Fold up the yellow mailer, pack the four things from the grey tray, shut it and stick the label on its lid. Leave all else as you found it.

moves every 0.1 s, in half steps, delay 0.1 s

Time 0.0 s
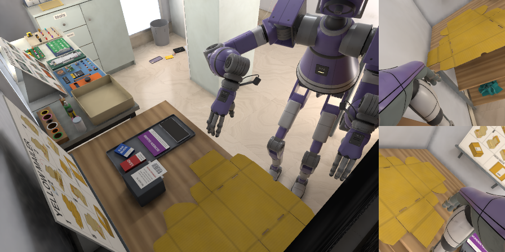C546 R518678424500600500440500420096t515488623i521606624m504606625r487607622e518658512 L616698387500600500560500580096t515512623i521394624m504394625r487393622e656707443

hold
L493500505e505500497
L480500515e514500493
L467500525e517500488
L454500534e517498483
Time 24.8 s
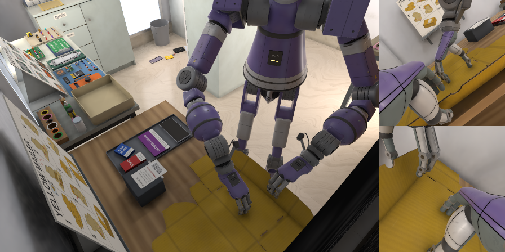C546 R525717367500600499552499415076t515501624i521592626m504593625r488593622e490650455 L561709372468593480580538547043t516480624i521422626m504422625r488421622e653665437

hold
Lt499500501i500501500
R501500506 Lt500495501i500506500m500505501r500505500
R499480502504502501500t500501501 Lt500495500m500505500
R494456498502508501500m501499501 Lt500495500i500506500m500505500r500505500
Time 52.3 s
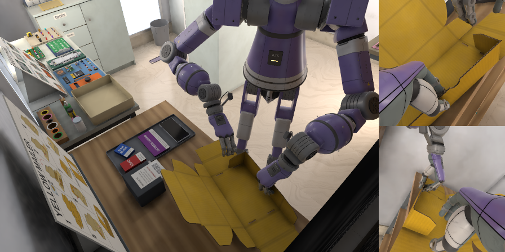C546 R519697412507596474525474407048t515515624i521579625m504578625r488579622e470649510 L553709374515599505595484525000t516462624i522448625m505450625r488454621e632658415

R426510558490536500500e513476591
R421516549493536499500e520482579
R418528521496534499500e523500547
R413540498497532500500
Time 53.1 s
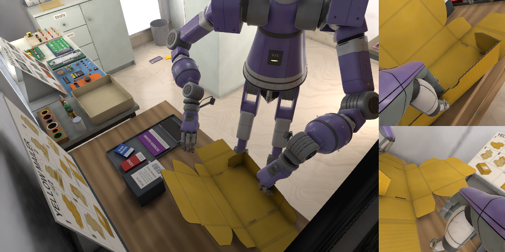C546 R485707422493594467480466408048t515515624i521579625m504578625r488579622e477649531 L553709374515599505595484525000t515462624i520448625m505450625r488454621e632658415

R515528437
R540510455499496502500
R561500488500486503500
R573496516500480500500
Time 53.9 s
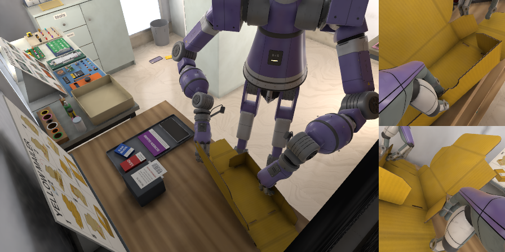C546 R501711413498594466494466406048t515515624i520579625m504578625r488579622e481657522 L554709374516599505595484525000t515462624i521449625m505450626r488453622e632657415

R542490462500466500500i501499500
R535494451501470498500i501500500
R526496446501480498500
R518498450500488500500i500501500
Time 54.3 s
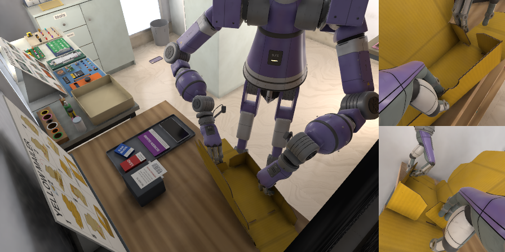C546 R511709406506594466518466408047t515515624i521577626m504577625r488579622e473653510 L554709374516599505595483525000t515462624i521449625m505450625r488454622e632657414

R510500469500494500500
R502496491m500501500
R499482507
R496464517500502500500
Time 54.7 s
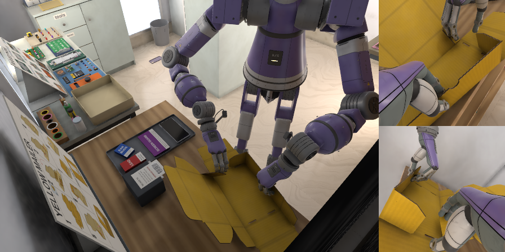C546 R514708399508594467523466409048t515515624i521578626m504578625r488578622e472653503 L554709374516599505595483525000t515462624i521449625m505450625r488454622e632657414

R492446525500504500500e477470522
R492436532500506497500
R496450546493514486500
R502464561485524477500
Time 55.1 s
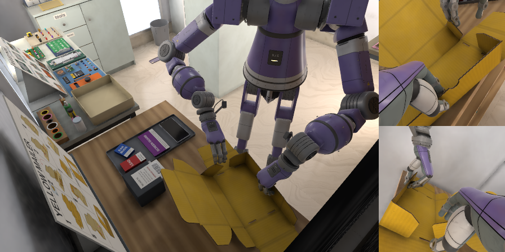C546 R513698404508594466520465408048t515515624i521578626m504578625r488579622e468647507 L554709374516599505595483525000t515462624i521449625m505450625r488454622e632657414

R507480568480528471500e546516611
R507488568479530469500e571524618 Lt503470485m500502499
R506494562482526472500
R504496552485522477500
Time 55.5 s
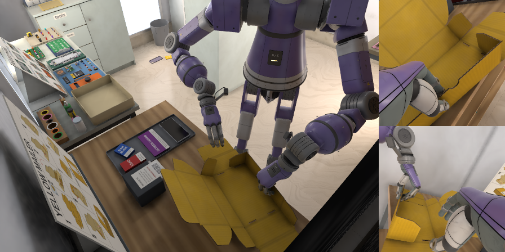C546 R514692418518586452495452412048t515515624i521578626m504579625r488579622e477649530 L554709374516599505595483525000t515462624i521449625m505450625r488454622e632657414

R500500534490516487500
hold
R497502500498502499500
L499506504
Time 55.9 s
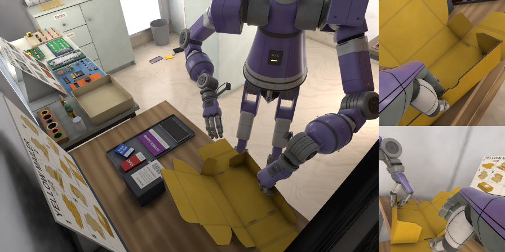C546 R515691425521580444480447418048t515515624i521578626m504579625r488579622e490652543 L554709374516599505595483525000t515462624i521449625m505450625r488454622e632657414

hold
Rt500498500i500502500m500501500r500502500
R496510515494504495500t500493500i500507500m500507500r500507500
R489524532486510489500t500487500i500513500m500512500r500513500
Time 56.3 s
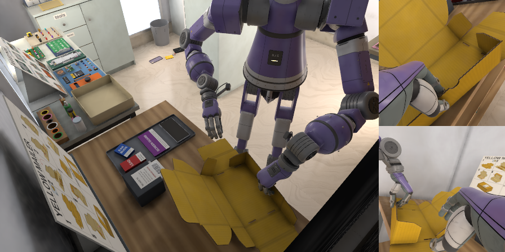C546 R514691425521580443479447418048t515515624i521578626m504579625r488579622e490652543 L554709374516599505595483525000t515462624i521449625m505450625r488454622e632657414

R481540554477518481500t500484500i500516500m500516500r500516500
R476554571471522476500t500485500i500514500m500514500r500514500
R481564564475520480500m500509500 L500506503
R490570541483514486500
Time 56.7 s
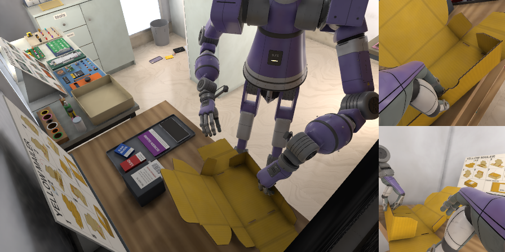C546 R511698435524567429463439430082t515498624i522596626m504595625r488596622e517656554 L554709374516599505595483525000t515462624i521449625m505450625r488454622e632657414

R496570515491508492500
R500570500
R506554487500500500500
R510534475
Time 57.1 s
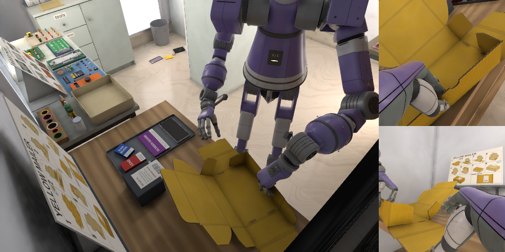C546 R509712440522559422454436438090t515494624i522599626m504599625r488599622e531662549 L554709374516599505595483525000t515462624i521449625m505450625r488454622e632657414

R514514465
R517504460
R515488466
R509474479
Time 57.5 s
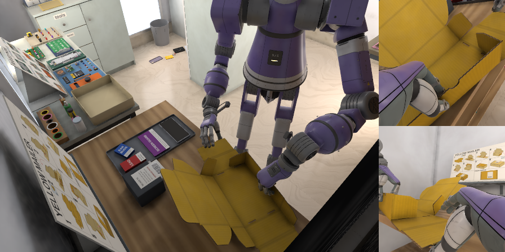C546 R512717433523559422455436438090t515494624i522599626m504599625r488599622e532666543 L554709374516599505595483525000t515462624i521449625m505450625r488454622e632657414

R505460488t500501500
R503450490
R504442485
R507434479
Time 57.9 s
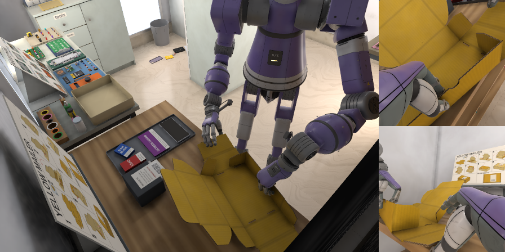C546 R514709430523559423455436438090t515494624i522599626m504599625r488599622e530665545 L554709374516599505595483525000t515462624i521449625m505450625r488454622e632657414

R512434473t500501501
R515436469
R517442460
R520448454t501502500
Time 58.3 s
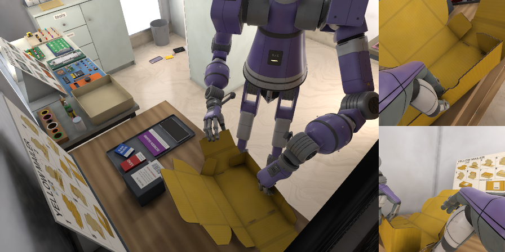C546 R516695424523559422455436438091t514493625i522599626m504599625r488599622e527663546 L554709374516599505595483525000t515462624i521449625m505450625r488454622e632657414

R522454448
R523460444t501503500
R522468445
R520480454
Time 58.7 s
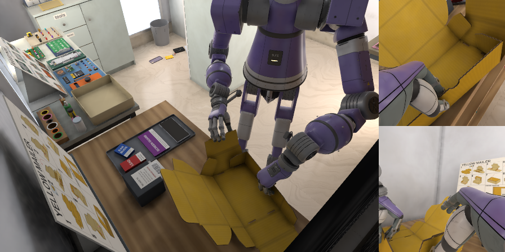C546 R521685413523559422455436438090t514494624i522599626m504599625r488599622e523668540 L554709374516599505595483525000t515462624i521449625m505450625r488454622e632657414

R514488470
R503496490t502502501
R493504515
R484514536
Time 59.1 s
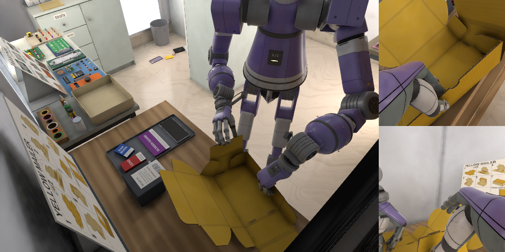C546 R524682407523559422455436438089t514495624i522599626m504599625r488599622e522670534 L554709374516599505595483525000t515462624i521449625m505450625r488454622e632657414

R476526555
R470536568 Lt504471486i498520490r500502499
R465544577t501500500
R465546574
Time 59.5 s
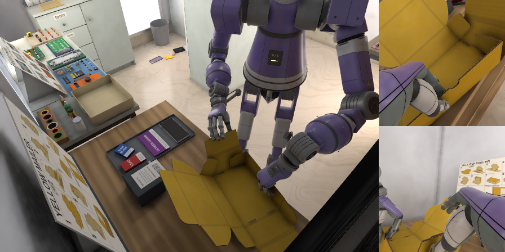C546 R519687418523559422455436438088t516496625i522599626m504599625r488599622e523665543 L554709374516599505595483525000t515462624i521449625m505450625r488454622e632657414

R459542565502508491500t500499500
R450534552504516480500e531484523
R439530533505526468500t499499500e528494510
R435528513507534457500
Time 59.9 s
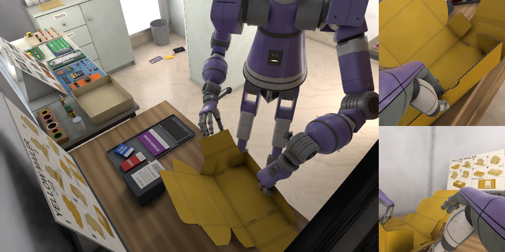C546 R510696432523558422447440440089t516495625i522599626m504599625r488599622e528659552 L554709374516599505595483525000t515462624i521449625m505450625r487454621e632657414

R436528496509532451500
R441530487510526446500
R441532480510520444500
R445534476511516442500
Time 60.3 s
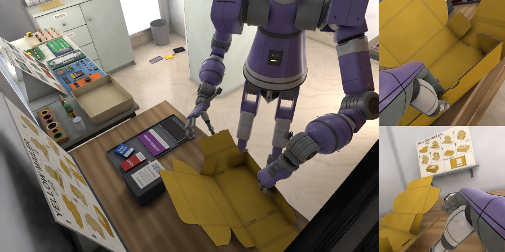C546 R497701433525555420419467452089t515495625i522599626m504599625r488599622e526661550 L554709374516599505595483525000t515462624i521449625m505450625r487454621e632657414

R452530476509512448500
R463526482507508459500
R479516491503506477500
R493506496
